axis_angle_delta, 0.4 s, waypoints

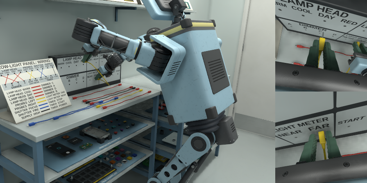R 660 -9 934, 75 0 -66, 0 -100 0, 21. L 601 162 1079, 61 0 -79, 0 -100 0, 11. Base. Camera -549 1256 1338, 55 -79 -27, -81 -58 5

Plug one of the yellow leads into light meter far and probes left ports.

right position: -2.9 -0.2 2.6
left position: 0.0 -0.1 0.0; gripper: 0.0
base: 0.0 0.0 0.0
